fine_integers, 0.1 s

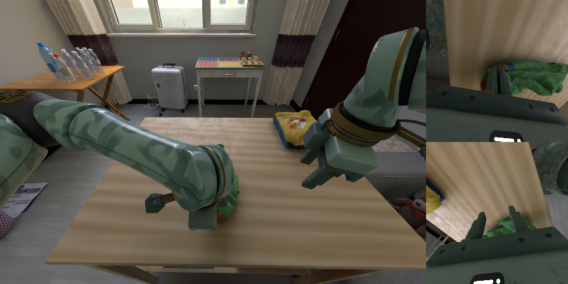R 422 -204 174, 15 0 -99, -93 33 -14, 51. L 396 19 58, 22 0 -98, 98 1 22, 4. Base. Head 0 41. Camera 235 0 421, 75 0 -66, 0 -100 0
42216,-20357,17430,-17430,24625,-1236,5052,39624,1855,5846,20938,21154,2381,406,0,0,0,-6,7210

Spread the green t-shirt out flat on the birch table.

42215,-20370,17438,-17428,24624,-1237,5052,39202,1747,5371,20981,21189,2282,0,5,-5,-2,-5,7206
